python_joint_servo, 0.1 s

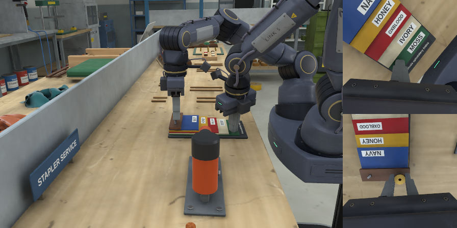R joints -23 67 43 56 -52 88 -123, 496 142 68, 0 0 -100, -8 100 0, 23. L joints -9 11 -1 129 -7 40 -41, 326 139 27, 1 -26 -96, -82 -56 15, 0. Torso joints 442. Base. Camera 415 1030 388, 10 -94 -34, -99 -10 -2
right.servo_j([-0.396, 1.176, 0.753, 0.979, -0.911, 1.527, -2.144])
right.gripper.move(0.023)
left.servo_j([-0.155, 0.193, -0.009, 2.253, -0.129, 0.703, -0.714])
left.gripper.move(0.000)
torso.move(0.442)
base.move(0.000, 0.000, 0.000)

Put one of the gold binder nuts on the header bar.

right.servo_j([-0.399, 1.184, 0.751, 0.966, -0.913, 1.528, -2.151])
right.gripper.move(0.013)
left.servo_j([-0.151, 0.211, -0.012, 2.256, -0.132, 0.680, -0.717])
